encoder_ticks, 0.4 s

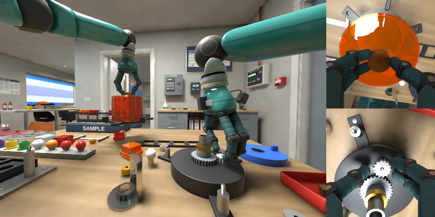R joints 112 39 -75 95 91 -96 -128, 479 -28 58, 3 -13 -99, -88 -47 4, 30, tips 0 -24 145, 12 22 146, -12 25 147. L joints 126 66 -84 57 -75 103 -48, 609 332 226, 0 0 -100, 37 -93 0, 25, tips 0 21 145, 12 -21 146, -12 -23 147. Torso joints 413. Base. Camera 186 28 164, 95 31 -3, 31 -95 0
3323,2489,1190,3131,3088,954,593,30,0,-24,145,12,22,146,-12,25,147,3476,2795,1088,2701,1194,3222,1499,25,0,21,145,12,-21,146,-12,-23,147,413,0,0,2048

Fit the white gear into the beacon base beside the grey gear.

3338,2502,1208,3124,3110,935,589,106,0,-65,146,12,65,147,-12,65,147,3477,2794,1088,2700,1194,3223,1499,10,0,2,137,12,-5,141,-12,-6,141,413,0,0,2048
